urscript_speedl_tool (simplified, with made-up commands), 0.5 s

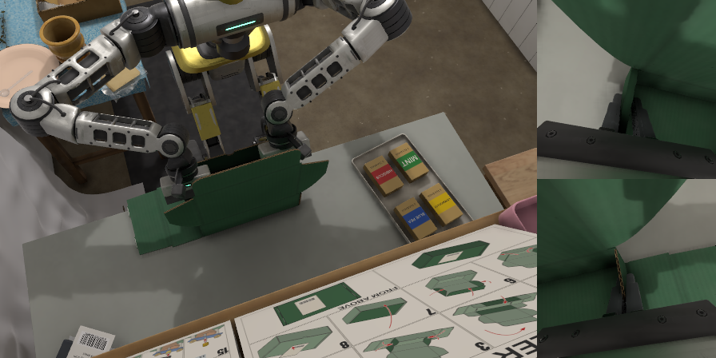R -158 993 366, 18 82 -54, -95 0 -33, 2. L 62 980 451, 18 86 -47, -93 0 -36, 17. Base. Camera 1821, 1 90 43, 100 -1 0

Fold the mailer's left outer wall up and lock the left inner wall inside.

right: speedl(in_tool([0.000, 0.000, 0.000, 0.00, 0.00, 0.00]), a=5)
right: rq_move(255)
left: speedl(in_tool([0.005, -0.011, -0.009, 0.00, 0.01, -0.02]), a=5)
left: rq_move(255)
set_base([0.000, 0.000, 0.000])
